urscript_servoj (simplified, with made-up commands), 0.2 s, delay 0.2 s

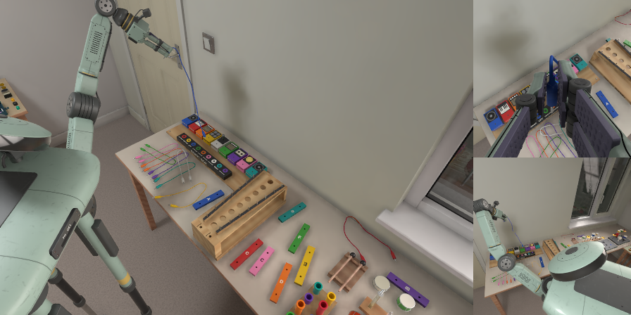R joints -9 121 41 38 75 104 27, 759 -249 595, 12 -73 -67, -99 -17 0, 11. Torso joints 573. Base. Camera -352 -602 1108, 71 5 -70, 7 -100 -1
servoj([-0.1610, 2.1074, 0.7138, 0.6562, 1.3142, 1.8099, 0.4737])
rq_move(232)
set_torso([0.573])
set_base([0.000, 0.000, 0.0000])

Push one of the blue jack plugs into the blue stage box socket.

servoj([-0.1600, 2.1078, 0.7148, 0.6575, 1.3148, 1.8090, 0.4722])
rq_move(239)
set_base([0.030, 0.038, 0.0012])
